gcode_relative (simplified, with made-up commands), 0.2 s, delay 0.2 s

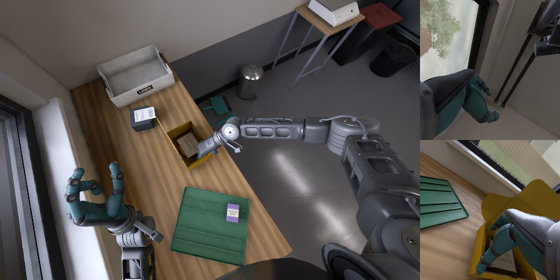R 436 -93 136, 1 6 -100, 4 100 6, 59, tips 15 -5 124, 16 94 127, 6 44 74, -10 41 66. L 346 147 595, 71 -46 54, 12 -67 -74, 25, tips 15 -19 124, 16 -75 126, 6 -44 74, -10 -40 66. Base. Head -22 68. Camera 213 -21 898, 35 -14 -93, -37 -93 0

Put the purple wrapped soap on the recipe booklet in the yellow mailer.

T1 G91 G1 X-45.3 Y-11.3 Z-6.6 A0.7 B5.8 C-4.6 S59.5
T1 M100 (thumb) 0.1 -1.0 0.7
T1 M100 (index) 0.1 1.9 1.1
T2 G91 G1 X0.0 Y0.0 Z0.0 A0.0 B0.0 C0.0 S24.4
